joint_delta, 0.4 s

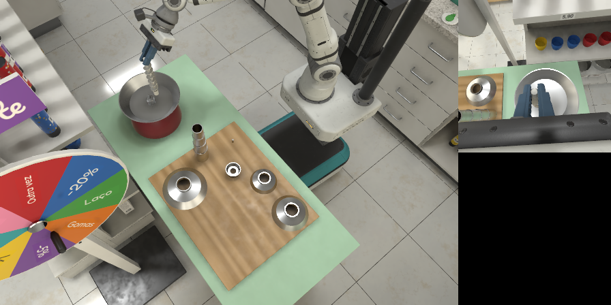R joints 27 17 80 26 50 138, 673 -233 379, 65 4 -76, 7 -100 0, 9. Torso joints 437. Base. Camera 863 546 1274, -24 -36 -90, -83 55 0

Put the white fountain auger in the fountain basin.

R514545460508491493491 B500500500
